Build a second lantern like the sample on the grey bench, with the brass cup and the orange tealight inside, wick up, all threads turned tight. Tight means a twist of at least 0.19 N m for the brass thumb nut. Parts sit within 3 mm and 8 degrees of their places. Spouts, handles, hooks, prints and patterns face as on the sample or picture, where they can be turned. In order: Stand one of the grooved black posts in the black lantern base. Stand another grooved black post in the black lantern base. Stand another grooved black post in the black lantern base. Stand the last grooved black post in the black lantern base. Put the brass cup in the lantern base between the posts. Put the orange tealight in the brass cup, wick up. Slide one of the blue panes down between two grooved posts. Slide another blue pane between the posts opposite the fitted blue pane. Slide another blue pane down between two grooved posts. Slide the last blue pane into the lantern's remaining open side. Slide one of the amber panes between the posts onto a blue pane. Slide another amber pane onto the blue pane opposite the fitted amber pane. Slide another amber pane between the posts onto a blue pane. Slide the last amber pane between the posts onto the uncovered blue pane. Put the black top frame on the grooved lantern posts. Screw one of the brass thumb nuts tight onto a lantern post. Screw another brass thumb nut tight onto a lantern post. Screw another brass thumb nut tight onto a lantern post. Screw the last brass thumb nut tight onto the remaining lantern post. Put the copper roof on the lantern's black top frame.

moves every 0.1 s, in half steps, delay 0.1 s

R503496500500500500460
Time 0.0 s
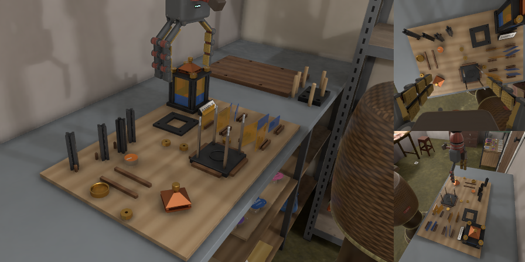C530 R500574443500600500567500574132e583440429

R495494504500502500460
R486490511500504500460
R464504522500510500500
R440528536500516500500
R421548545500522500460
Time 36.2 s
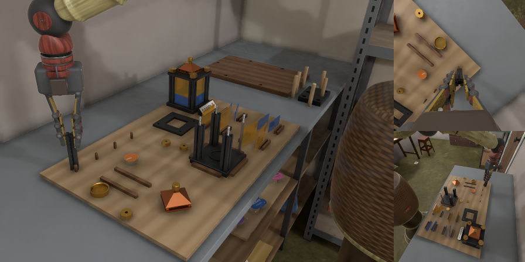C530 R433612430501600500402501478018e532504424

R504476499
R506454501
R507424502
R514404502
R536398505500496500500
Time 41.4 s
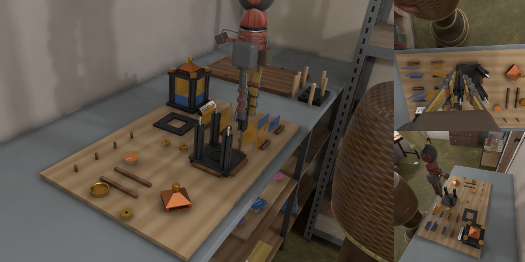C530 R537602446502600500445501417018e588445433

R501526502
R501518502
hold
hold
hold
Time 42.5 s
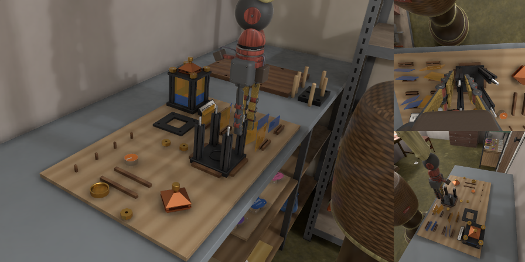C530 R537609447502600500445501417031e584447434

R504492499
R504476499501506502500
R502454499501512502500
R496426498500522500500
R488412494500532500523
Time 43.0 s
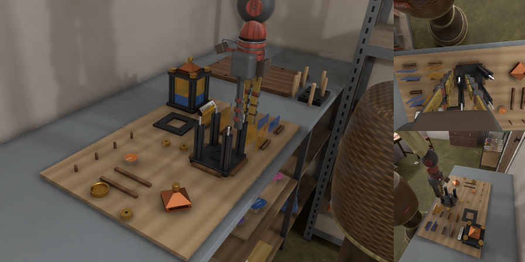C530 R537601446502600500438501421031e590443432

R472414486500538500500
R457430477500540500500
R434456467499540498500
R415476462498540501500
R406498456498538501500
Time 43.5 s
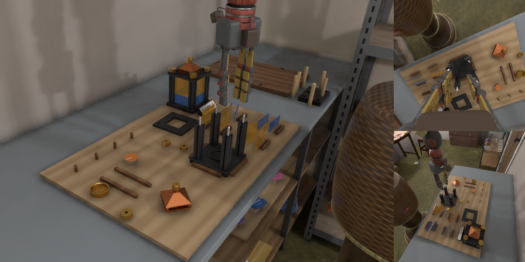C530 R523586440501600500415501447050e591439428

R401508453498538501500
R401516450500536500500
R399514451500536503500
R401514450500536503500
R401514450500536503500
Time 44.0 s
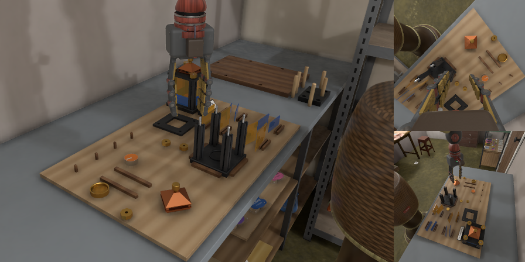C530 R497590428502600500403502478054e573449423

R399516451500536503500
R399516451500536503500
R398516452500536503500
R401518453500538503500
R407528455500538503500
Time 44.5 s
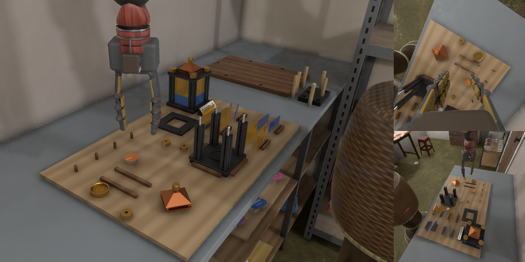C530 R470595415502600500401502510054e556464417

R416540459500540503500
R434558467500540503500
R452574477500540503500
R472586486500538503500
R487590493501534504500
